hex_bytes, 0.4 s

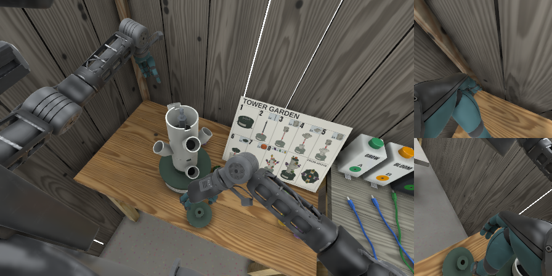R 10 630 211, -3 100 1, -98 -3 -19, 59, tips 15 9 124, 24 84 125, 6 84 126, -10 40 66. L -205 521 730, 30 94 -18, 46 -30 -83, 96, tips 16 17 120, 21 -108 123, 4 -112 123, -12 -112 119. Base. Camera 779, 4 79 61, 100 -5 0

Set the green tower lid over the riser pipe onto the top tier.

7FC7D9BA7845831853631800800800800800800800800800800800800800800800800800800000800800800800800800800800800800800800800800800
